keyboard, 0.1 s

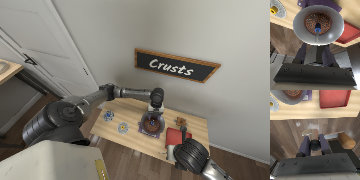R 180 540 -3, 0 100 0, 99 0 -16, 29. L 127 637 207, -3 90 -43, 100 0 -7, 49. Base. Camera 1689, 0 83 55, 100 0 0

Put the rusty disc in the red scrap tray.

R> x28 L> d1 f1 s1
